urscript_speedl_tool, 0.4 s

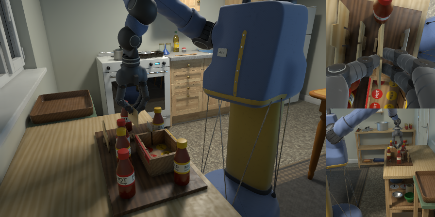R -122 288 785, -6 98 21, 89 -4 45, 0, tips 0 -11 176, 15 10 178, -15 9 178. Base. Camera 443, -1 35 94, 100 3 0

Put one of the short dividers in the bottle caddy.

speedl(in_tool([-0.075, 0.017, -0.042, 0.13, 0.03, -0.64]), a=5)
rq_move(254)
set_thumb([0.000, 0.000, 0.000])
set_index([0.000, 0.000, 0.000])
set_middle([0.000, 0.000, 0.000])
set_base([0.000, 0.000, 0.000])
